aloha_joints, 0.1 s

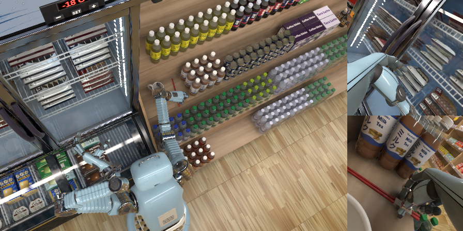R joints 70 19 31 61 -53 -100 76, 658 -473 16, 3 3 -100, -26 -96 -4, 31, tips 16 65 127, 25 113 127, 7 113 127, -9 63 72, -20 61 63. L joints 170 85 -58 121 -99 115 -32, 443 177 670, 76 -61 -23, -62 -78 2, 108, tips 16 -23 126, 25 -155 127, 7 -155 127, -11 -156 122, -28 -156 103. Torso joints 109. Camera 2 182 2021, 26 -26 -93, -48 -87 11
[2.962, 1.491, -1.008, 2.119, -1.734, 2.012, -0.565, 1.00, 0.016, -0.023, 0.126, 0.025, -0.155, 0.127, 0.007, -0.155, 0.127, -0.011, -0.156, 0.122, -0.028, -0.156, 0.103, 1.223, 0.334, 0.546, 1.066, -0.923, -1.752, 1.321, 0.29, 0.016, 0.065, 0.127, 0.025, 0.113, 0.127, 0.007, 0.113, 0.127, -0.009, 0.063, 0.072, -0.020, 0.061, 0.063, 0.109]

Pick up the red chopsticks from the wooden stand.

[2.961, 1.490, -1.008, 2.119, -1.735, 2.011, -0.565, 1.00, 0.016, -0.023, 0.126, 0.025, -0.155, 0.127, 0.007, -0.155, 0.127, -0.011, -0.156, 0.122, -0.028, -0.156, 0.103, 1.221, 0.332, 0.547, 1.061, -0.921, -1.748, 1.327, 0.22, 0.016, 0.069, 0.127, 0.025, 0.108, 0.127, 0.007, 0.108, 0.127, -0.010, 0.063, 0.072, -0.020, 0.061, 0.062, 0.109]
